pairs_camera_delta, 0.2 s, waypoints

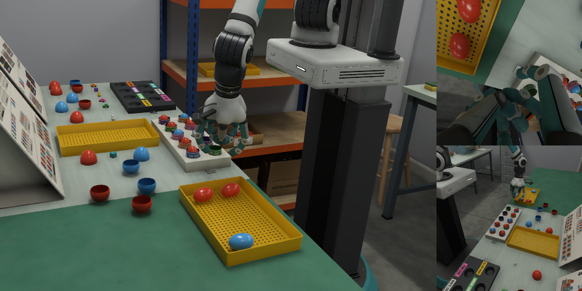R 4 3 1121, -11 82 56, 7 -56 83, 20, tips 0 29 98, 31 -10 147, 5 -12 114, -6 -11 115, -31 -10 146. Camera 527, 5 -92 -39

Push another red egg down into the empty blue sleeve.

position x=+16 y=+24 z=-41 rotation rx=-3.3 ry=+7.1 rz=+0.8 grip=+2 thumb thumb_x=+0 thumb_y=-1 thumb_z=+2 index index_x=+0 index_y=+1 index_z=+1 middle middle_x=-13 middle_y=-1 middle_z=-13 ring ring_x=+13 ring_y=-2 ring_z=-12 little little_x=+0 little_y=+0 little_z=+0
